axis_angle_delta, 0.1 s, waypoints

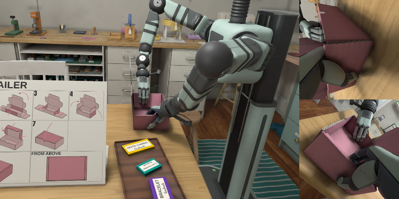R 396 -84 773, 1 14 -99, 4 99 14, 35, tips 13 19 104, 18 64 105, 3 67 105, -10 64 102. L 396 124 757, 57 4 -82, -9 100 -1, 4, tips 11 -30 104, 19 -45 103, 4 -48 103, -10 -49 101. Base. Camera 514 985 1271, -12 -90 -41, -99 10 6

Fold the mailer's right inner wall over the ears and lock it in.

right position: 0.0 -0.5 -0.4; rotation: -0.99 0.12 -0.02 3.9; gripper: 2.5; thumb: 0.0 0.6 0.0; index: 0.0 -0.5 0.0; middle: 0.0 -0.4 0.0; ring: 0.0 0.0 0.0
left position: 0.1 0.2 -0.7; rotation: 0.90 0.31 -0.30 0.7; gripper: 0.0; thumb: 0.4 -2.8 -1.3; index: -0.2 1.1 -0.4; middle: 0.0 0.4 -0.2; ring: 0.0 0.3 -0.1
base: 0.0 0.0 0.0
